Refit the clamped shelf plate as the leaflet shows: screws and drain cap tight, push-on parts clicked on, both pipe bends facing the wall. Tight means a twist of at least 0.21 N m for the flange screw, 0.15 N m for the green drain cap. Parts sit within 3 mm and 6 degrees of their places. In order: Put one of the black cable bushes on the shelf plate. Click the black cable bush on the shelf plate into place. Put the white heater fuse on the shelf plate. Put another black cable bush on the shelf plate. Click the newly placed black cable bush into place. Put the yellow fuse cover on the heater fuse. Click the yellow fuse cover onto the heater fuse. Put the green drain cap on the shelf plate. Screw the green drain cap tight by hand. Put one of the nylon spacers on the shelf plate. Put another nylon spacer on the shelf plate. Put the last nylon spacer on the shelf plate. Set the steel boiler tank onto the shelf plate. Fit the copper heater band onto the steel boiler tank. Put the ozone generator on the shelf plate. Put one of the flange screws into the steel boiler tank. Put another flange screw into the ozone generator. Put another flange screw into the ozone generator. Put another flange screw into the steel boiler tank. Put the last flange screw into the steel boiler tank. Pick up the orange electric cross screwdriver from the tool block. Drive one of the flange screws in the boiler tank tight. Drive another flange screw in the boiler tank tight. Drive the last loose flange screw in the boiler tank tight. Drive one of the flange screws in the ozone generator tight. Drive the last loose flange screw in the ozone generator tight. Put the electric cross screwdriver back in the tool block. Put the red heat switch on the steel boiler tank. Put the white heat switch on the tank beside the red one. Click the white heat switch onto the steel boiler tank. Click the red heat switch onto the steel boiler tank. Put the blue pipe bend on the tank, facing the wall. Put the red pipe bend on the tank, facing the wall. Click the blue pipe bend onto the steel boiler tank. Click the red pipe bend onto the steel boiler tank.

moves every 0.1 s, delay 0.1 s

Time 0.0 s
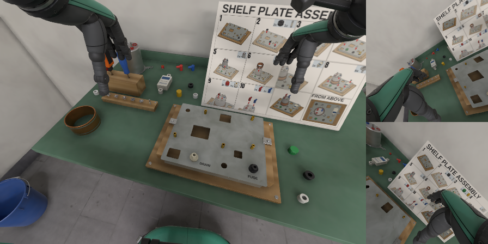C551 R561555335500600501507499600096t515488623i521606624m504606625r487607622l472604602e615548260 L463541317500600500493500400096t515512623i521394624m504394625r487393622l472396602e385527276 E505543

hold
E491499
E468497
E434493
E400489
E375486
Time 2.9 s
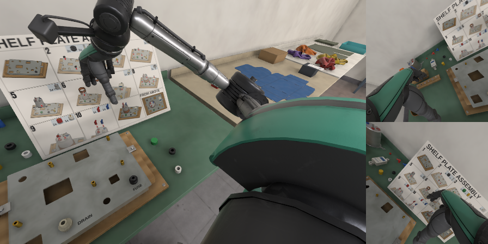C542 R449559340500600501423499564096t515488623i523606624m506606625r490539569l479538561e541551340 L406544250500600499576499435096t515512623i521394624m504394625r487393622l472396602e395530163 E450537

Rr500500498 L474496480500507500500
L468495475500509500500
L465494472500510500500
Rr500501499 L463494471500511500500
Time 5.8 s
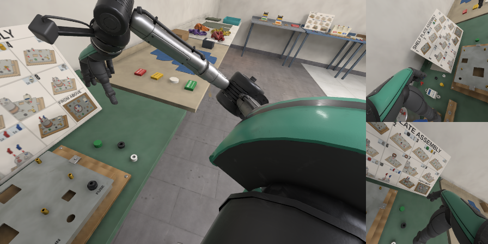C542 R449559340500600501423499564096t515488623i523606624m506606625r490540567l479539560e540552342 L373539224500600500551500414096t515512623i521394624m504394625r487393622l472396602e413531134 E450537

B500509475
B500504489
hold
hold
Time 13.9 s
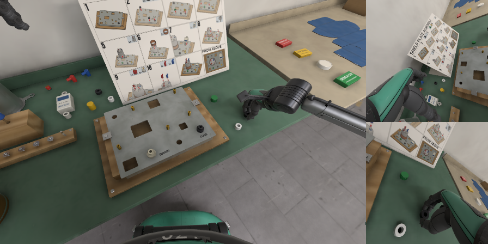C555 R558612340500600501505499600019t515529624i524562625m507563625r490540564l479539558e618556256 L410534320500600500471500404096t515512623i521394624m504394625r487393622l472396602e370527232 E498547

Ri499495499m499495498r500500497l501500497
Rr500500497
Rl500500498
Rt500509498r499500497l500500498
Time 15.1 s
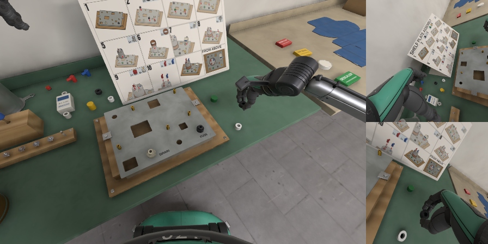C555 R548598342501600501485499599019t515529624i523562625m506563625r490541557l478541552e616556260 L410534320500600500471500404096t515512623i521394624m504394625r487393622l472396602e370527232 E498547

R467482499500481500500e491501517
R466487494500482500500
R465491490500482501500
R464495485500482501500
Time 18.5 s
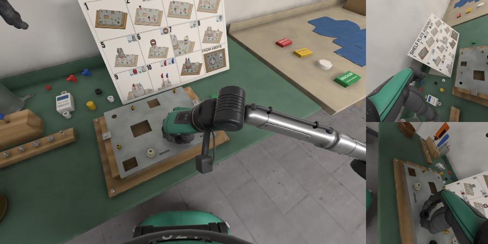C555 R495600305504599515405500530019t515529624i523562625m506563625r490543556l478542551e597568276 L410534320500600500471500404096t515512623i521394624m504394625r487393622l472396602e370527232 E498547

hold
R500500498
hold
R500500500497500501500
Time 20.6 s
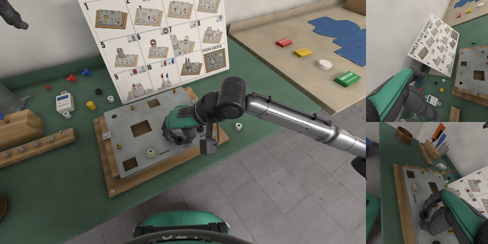C555 R495601306500600501405500530032t515523625i524569625m506569625r490542558l478541552e598568276 L410534320500600500471500404096t515512623i521394624m504394625r487393622l472396602e370527232 E498547

Ri500502500r500500504l500499503
Rr500501503l501498504
Rr500500502
R500496500l501499503
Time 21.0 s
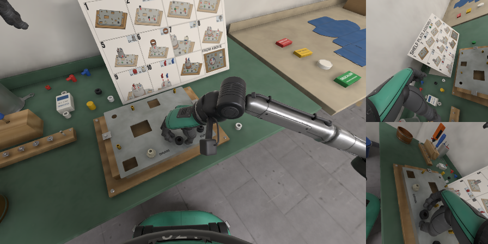C555 R495601306500600501405500530035t515521625i524572625m506572625r490542563l478539557e598568276 L410534320500600500471500404096t515512623i521394624m504394625r487393622l472396602e370527232 E498547

R500491499
R503488499r500499501
R508490498l500500501
R512495497r500499501
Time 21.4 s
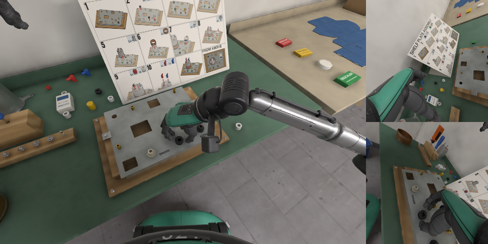C555 R496597305500600501405500530036t515521625i524572625m506572625r490541565l479539559e598567277 L410534320500600500471500404096t515512623i521394624m504394625r487393622l472396602e370527232 E498547

R514499496500501501500
R512502497
R506506498
R502508499
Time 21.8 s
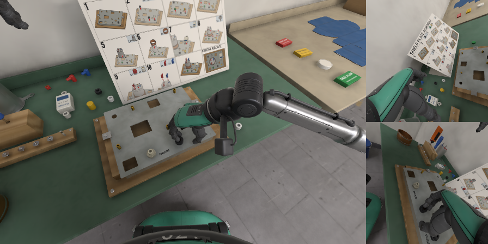C555 R501597304499600501405499531036t515521625i524572625m506572625r490540566l479539559e603565273 L410534320500600500471500404096t515512623i521394624m504394625r487393622l472396602e370527232 E498547

R500509500
R501509500
R501512500499500499500m501501501
R502513500i500502501m501502501
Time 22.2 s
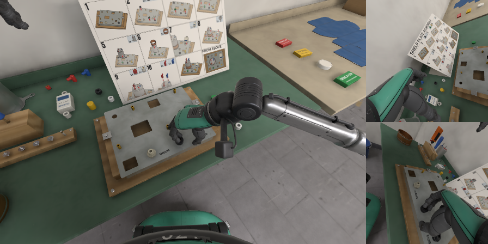C555 R501599304498600502405498530034t515521625i524570625m506570624r490540566l479539559e603566272 L410534320500600500471500404096t515512623i521394624m504394625r487393622l472396602e370527233 E498547

hold
Ri500503502m501504502
R502512500i500504502
Rm500505502
Ri500505502 Lm500501500
Li498500500m500515500r500508501l500501501
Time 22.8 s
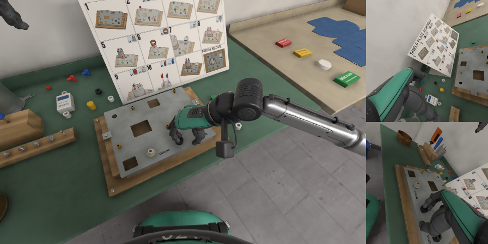C555 R500599304497600502405496530033t515521625i524569625m506570624r490540566l479539559e604566272 L410534320500600500471500404096t515512623i521394624m504394625r487393622l472396602e370527233 E498547

Ri500506502m500506502 Li496500500m500547485r500538496l502520507
Ri501506502 Li495500500m501554465r502563471l505552498
Ri501507502 Lm502540454r502552450l507562471
Rm501506502 Li498500500m502516466r502524452l505539452
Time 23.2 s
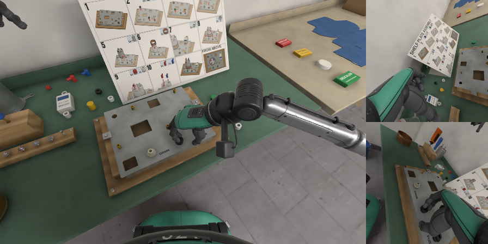C555 R500599304496600501405496530034t515521625i523570625m506571625r490540566l479539559e604566272 L410534320500600500471500404076t515512623i517395624m505447600r488449605l475436606e370527233 E498547

Ri501508502 Lr501504474l501512463
Lm501501494l500499483
Lm500501498
R502504501i501509501m500506502 L499505501t500495501i500505501r500500499
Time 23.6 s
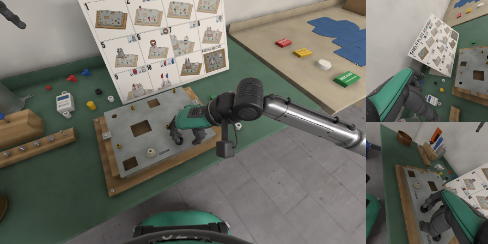C555 R500599305496600502405496530035t515521625i524570625m507572625r490540566l479539559e604566272 L410534320500600500471500404072t515512623i515394624m506456575r490460567l478461561e370527233 E498547

R502489502 L497512501t500489502i500511502
R508475505499504497500 L496518500t500488501i500512501
R520467507500508498500i499498500m500498500 L496520499t500489499i500513495
R533467509500511499500i499494499m500495499 L496520497t500490494i500511490
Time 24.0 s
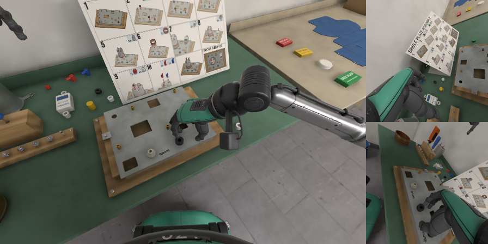C555 R504592305499600500406499534042t515521625i525578626m507577627r490540566l479539559e604563272 L409539320500600499471499404053t515500625i515407625m506457574r490460566l479461560e370527229 E498547

R538468510500512499500m500495498 L497518497t500489487i501512483
R539468511500513499500i500497499e524470482 L497519498t501489484i501510487
R539468512500513499500 L496520499t501491488i501510493
R539467512500513499500 L495521499t501488494i501510499
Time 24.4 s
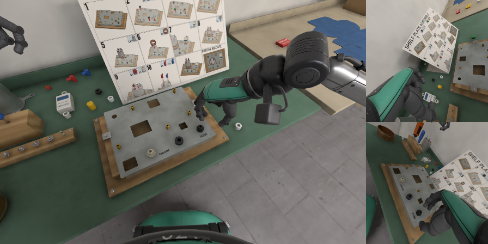C555 R519579310501600501414500550036t515521625i524572625m507572625r490540566l479539559e613553267 L407547319500600500471500404030t516486610i516424608m506457574r490460566l479461560e370526224 E498547

R539468512500513499500 L496520498t500490498i501511500
R539468512500513499500 L496520498500501500500t501489499i501505500
R539467512500513499500 L496519498i501504500
R539468512499513499500 L496520498t500498500i500501500
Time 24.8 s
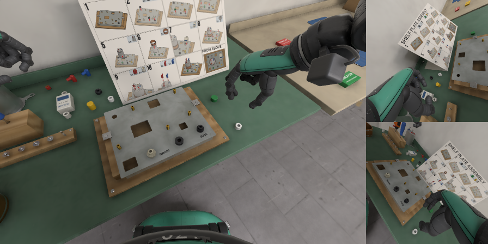C555 R536565315502600501425501566036t515521625i524572625m507572625r490540566l479539559e621542258 L406556319500600500470500405012t517473607i518434608m506457574r490460566l479461560e370525219 E498547

R539468512499512499500 L496520498t500501499i501508497m500500499r500499498l500500498
R539468512500512499500 L496520498t500503500i500501500m500499500r500499500l500500499
R539468512500513499500 L496519499t500498500i500501500
R539468511500513499500 L497520499t501490497i501507497m500500499r500500499l501500499
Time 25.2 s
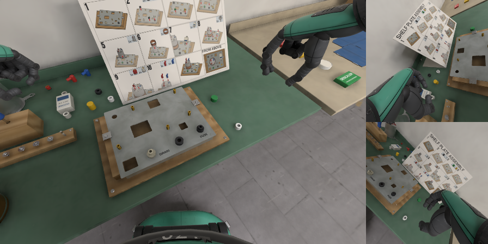C555 R552551321503600500438502579036t515521625i524572625m507572625r490540566l479539559e624534250 L404565318500600500470500405010t517473606i518438607m506456574r490459566l478461559e371524216 E498547

R539468511500513499500 L496520499t500499500i499499500m500500501r500501500l501500501
R536470511500512499500 L496520498t500501500i499497501m500500501
R532473510500511500500 L496519498i499495502m500500501r500500501l500500501
R525479508500508500500 L496520498t500501501
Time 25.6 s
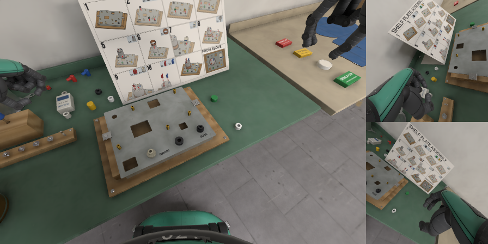C555 R568538326504600500454502589036t515521625i524572625m507572625r490540566l479539559e625531248 L402573317500600500470499405007t517470606i518437607m506456574r490460566l479461560e371524215 E498547

R518485506500506499500 L496520498
R510492503 L496520498
R504497501 L496519499
L496519498
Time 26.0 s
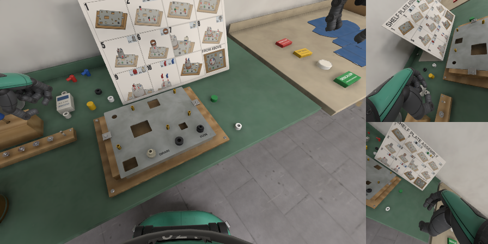C555 R575533328504600499461502592036t515521625i524572625m507572625r490540566l479539559e624531250 L401582317500600500470500405008t517470607i518437608m506456574r490460566l479461560e371523214 E498547

L496519498
L496520498
L497520499500501500500e499505501
L497520499
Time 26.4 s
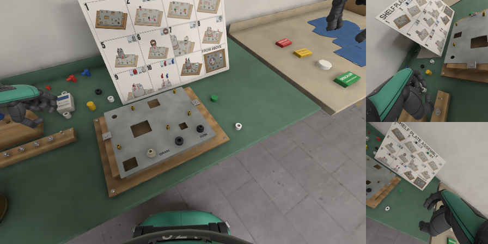C555 R575533328504600499461502592036t515521625i524572625m507572625r490540566l479539559e624531251 L399590316500600500470499405008t517470607i518437608m506456574r490460566l479461560e371523214 E498547

L497519499
L497518499
L499516499
L500512499
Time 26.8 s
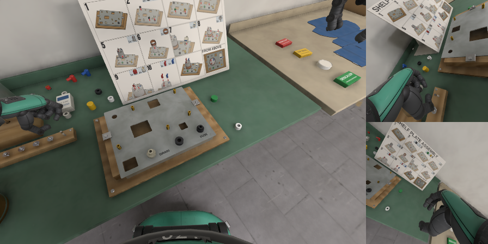C555 R575533328504600499461502592036t515521625i524572625m507572625r490540566l479539559e624531250 L398598316500600499469499405008t517470607i518437608m506456574r490460566l479461560e371525216 E498547

hold
hold
hold
hold
L499506500
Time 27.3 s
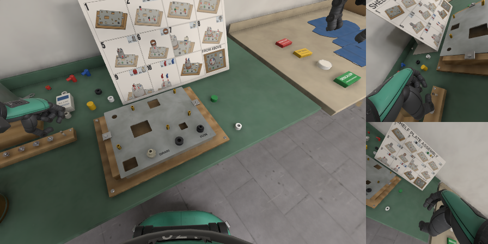C555 R575533328504600499461502592036t515521625i524572625m507572625r490540566l479539559e624531251 L398600316500600500469500405008t517470607i518437608m506456574r490460566l479461560e371525216 E498547

L499513499501499500500
L500516499
L500514499
R500499500500501500500 L500513500
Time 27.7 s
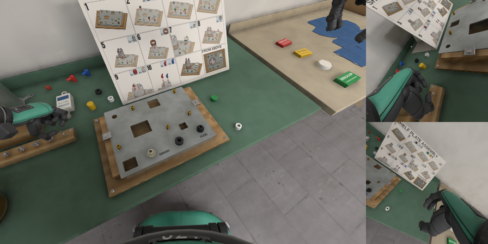C555 R575533328504600499461502592036t515521625i524572625m507572625r490540566l479539559e624531250 L397605315500600500470500405008t517470607i518437608m506456574r490460566l479461560e371526217 E498547

L500511500
L500506500
hold
hold
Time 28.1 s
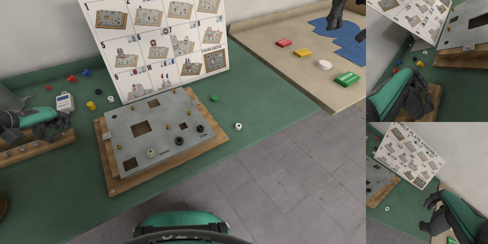C555 R575533328504600499461502592036t515521625i524572625m507572625r490540566l479539559e624531251 L397609315500600500470500405008t517470607i518437608m506456574r490460566l479461560e370527219 E498547

Lt500497500i500503500
Lt500495500i501505500
L500500500
Li501505500
Li500505500
Lt500498499i500505500
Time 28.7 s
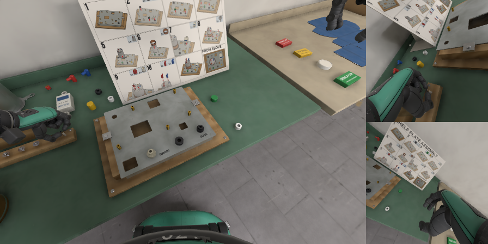C555 R575533328504600499461502592036t515521625i524572625m507572625r490540566l479539559e624531251 L397609315500600500470500405001t517465607i519442608m506456574r490460566l479461560e370527219 E498547

Lt500498500i500505500
R500500500 Lt500499500i500501500
Lt500500499i500502499m500500499r500500499l500500499
Lt501497497i501503497m500500497r500500497l501500497
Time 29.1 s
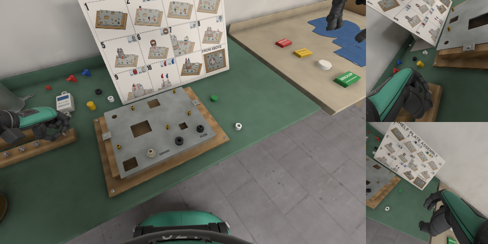C555 R575533328504600499461502592036t515521625i524572625m507572625r490540566l479539559e624531251 L397609315500600500470500405000t517464607i519446609m506457574r490460566l479461560e370527219 E498547

hold
Lt501496498i501504498m500500497r500500497l501500497
Lt500497499m500500497r500500497l500500497
Lm500500497r500500497
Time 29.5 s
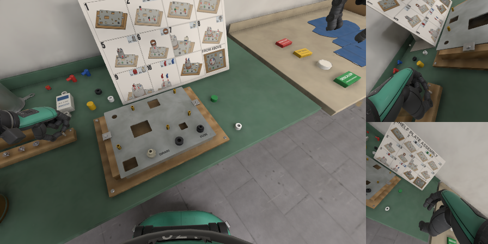C555 R575533328504600499461502592036t515521625i524572625m507572625r490540566l479539559e624531251 L397609315500600500470500405000t518464605i519447607m506456571r490460563l479461557e370527219 E498547

Li500503499m500500497r500500497l500499498
Lm500500497l500499498
hold
L500498500m500499498r500499499l500499499
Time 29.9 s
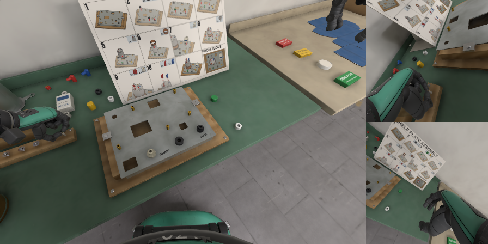C555 R575533328504600499461502592036t515521625i524572625m507572625r490540566l479539559e624531251 L397609315500600500470500405000t518464606i519447608m507456567r490460559l479460554e370527219 E498547

L500491500
L502483500
L509480500500502500500m500500499r499499499l500499499
L518481500500504500500
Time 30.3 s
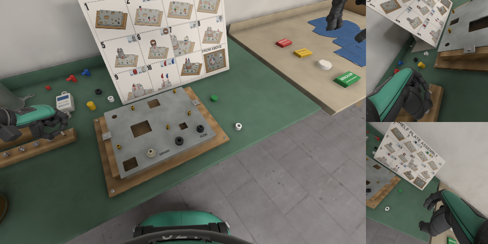C555 R575533328504600499461502592036t515521625i524572625m507572625r490540566l479539559e624531251 L398606315500600500470500405000t518464606i519447608m507455565r490459559l478459553e371526218 E498547

L531482500500507500500t500498500i500502499m500500501r500499500l500500501
L541481501500509500500r500500501
L547481501500510500500m500501502r500500502l501501502
L549482501500510500500m500501502
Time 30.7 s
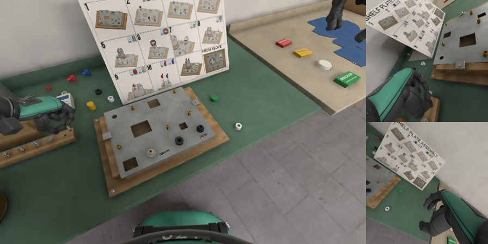C555 R575533328504600499461502592036t515521625i524572625m507572625r490540566l479539559e624531251 L410598316499600501461500408000t517464606i519447608m507455566r490458558l478459553e370526219 E498547

L551485501500511500500
L552488501500511499500
L553493501500511499500
L554497501500510499500
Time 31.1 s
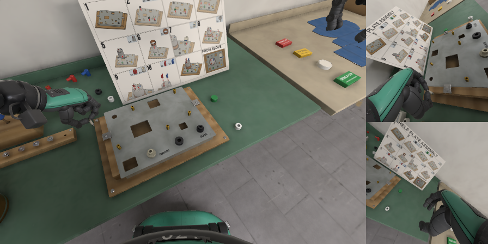C555 R575533328504600499461502592036t515521625i524572625m507572625r490540566l479539559e624531251 L431592317500600501448500415000t517464606i519447608m507457567r490459560l479460554e370531229 E498547

L553499501500510500500e508516541
L553499500500511500500e512516543
L553499501500511500500e516517544
L554500500500510500500e520518544
